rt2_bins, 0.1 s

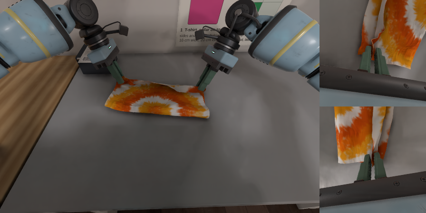R 595 -138 33, -31 39 -87, 95 13 -28, 9. L 633 137 32, -15 -34 -93, -99 5 14, 10. Base. Head 0 50. Camera 235 0 355, 64 0 -77, 0 -100 0

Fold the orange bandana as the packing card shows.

0 128 128 128 128 130 128 212 128 128 128 128 128 128 212 128 128 128 128 128
